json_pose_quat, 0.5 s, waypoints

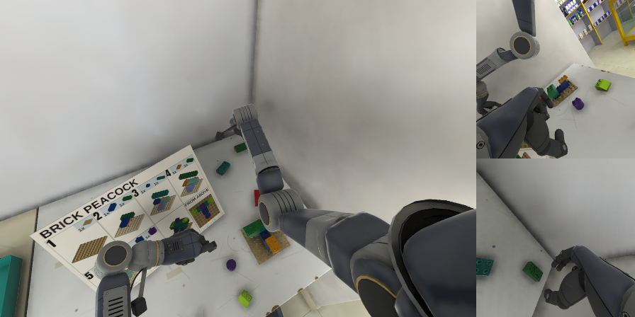R 698 -203 118, 6 -33 -94, 98 22 -1, 45, tips 15 17 124, 24 77 126, 7 77 126, -10 40 66, -21 39 59. L 280 41 77, 3 -34 -94, -9 94 -34, 29, tips 16 -16 107, 16 -77 107, 6 -44 74, -10 -40 66, -21 -39 59. Base. Head -15 50. Camera 108 -20 710, 61 -17 -77, -27 -96 0
{"right": {"position": [0.698, -0.203, 0.118], "rotation": [0.128, 0.615, 0.770, -0.110], "gripper": 0.045, "thumb": [0.015, 0.017, 0.124], "index": [0.024, 0.077, 0.126], "middle": [0.007, 0.077, 0.126], "ring": [-0.010, 0.040, 0.066], "little": [-0.021, 0.039, 0.059]}, "left": {"position": [0.280, 0.041, 0.077], "rotation": [0.009, -0.045, 0.984, -0.173], "gripper": 0.029, "thumb": [0.016, -0.016, 0.107], "index": [0.016, -0.077, 0.107], "middle": [0.006, -0.044, 0.074], "ring": [-0.010, -0.040, 0.066], "little": [-0.021, -0.039, 0.059]}, "base": [0.000, 0.000, 0.000], "head": [-0.270, 0.879]}

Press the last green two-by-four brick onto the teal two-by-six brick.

{"right": {"position": [0.728, -0.204, 0.062], "rotation": [0.133, 0.614, 0.771, -0.104], "ring": [-0.010, 0.041, 0.066], "little": [-0.022, 0.039, 0.059]}, "left": {"ring": [-0.010, -0.040, 0.065]}, "head": [-0.268, 0.879]}
